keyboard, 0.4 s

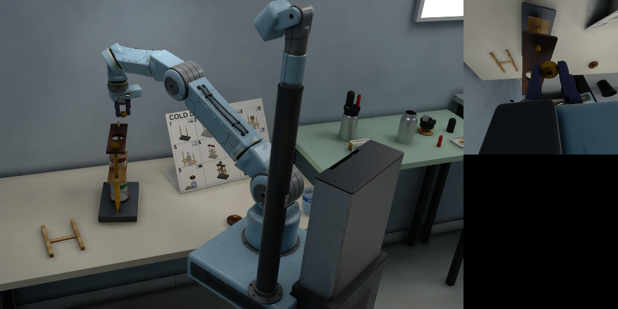R -329 828 1737, 2 100 1, 87 -2 49, 25. Base. Camera 1159, 3 49 87, 100 -6 0

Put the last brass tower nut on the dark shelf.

> a12 f2 w2 q5 x25
